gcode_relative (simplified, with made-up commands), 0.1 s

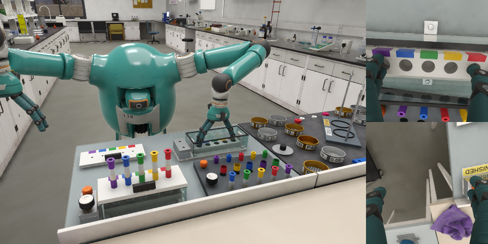R 553 -316 237, 1 0 -100, 0 100 0, 126, tips 0 -75 146, 12 74 147, -12 74 147. L 368 310 49, 0 -3 -100, -16 99 -3, 126, tips 0 75 145, 12 -74 147, -12 -73 146. Camera 1217 45 527, -90 14 -41, 15 99 1

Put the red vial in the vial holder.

T2 G91 G1 X0.0 Y0.0 Z5.0 A0.0 B0.0 C0.0 S111.1
T2 M100 (thumb) 0.0 -6.2 0.1
T2 M100 (index) 0.0 6.1 -0.1
T2 M100 (middle) 0.0 5.8 -0.1
